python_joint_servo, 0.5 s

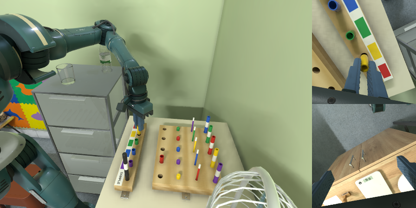R joints -7 118 34 124 128 -94 45, 306 -295 312, 0 0 -100, 0 100 0, 110. L joints 69 89 -88 127 -102 74 -74, 311 368 34, 0 -1 -100, -92 40 -1, 13. Torso joints 394. Base. Camera 568 -106 483, -31 78 -54, 93 38 2
right.servo_j([-0.118, 2.067, 0.594, 2.161, 2.229, -1.633, 0.794])
right.gripper.move(0.110)
left.servo_j([1.201, 1.547, -1.544, 2.211, -1.786, 1.295, -1.292])
left.gripper.move(0.013)
torso.move(0.394)
base.move(0.000, 0.000, 0.000)

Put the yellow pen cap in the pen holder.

left.servo_j([1.153, 1.521, -1.575, 2.183, -1.837, 1.233, -1.279])
left.gripper.move(0.000)
